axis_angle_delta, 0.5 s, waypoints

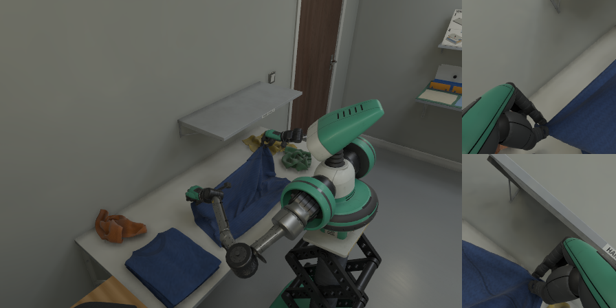R 551 -250 232, 53 6 -84, 84 11 54, 0, tips 15 36 125, 17 51 126, 6 45 62, -10 43 56, -22 42 51. L 564 276 161, 34 -5 -94, -93 13 -34, 0, tips 14 -37 125, 17 -51 125, 6 -45 63, -10 -43 56, -22 -42 51. Base. Camera -347 1074 1170, 55 -64 -53, -77 -64 -2

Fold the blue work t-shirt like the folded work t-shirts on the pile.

right position: 6.9 0.0 -7.0; rotation: -0.15 0.99 0.07 1.8; thumb: 0.2 2.6 -1.0; index: 0.5 -2.5 -1.2; middle: 0.0 0.0 0.0; ring: 0.0 0.0 0.0; little: 0.0 0.0 0.0
left position: 5.5 0.2 -5.9; rotation: 0.15 0.99 -0.03 6.0; thumb: 0.3 -2.5 -1.0; index: 0.5 2.5 -1.2; middle: 0.0 0.0 0.1; ring: 0.0 0.0 0.0; little: 0.0 0.0 0.0
base: 0.0 0.0 0.0
